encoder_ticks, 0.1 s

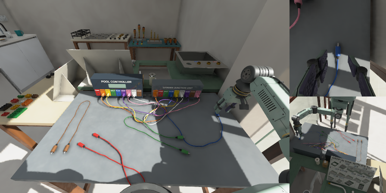R joints 84 95 -78 78 93 -91 -2, 688 -426 67, 19 -1 -98, -6 -100 0, 46. Torso joints 594. Base. Camera 242 2 515, 77 2 -63, 2 -100 0
3009,3124,1158,2935,3103,1008,2020,46,594,0,0,2048

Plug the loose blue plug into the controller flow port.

3009,3123,1158,2936,3102,1009,2020,27,594,0,0,2048
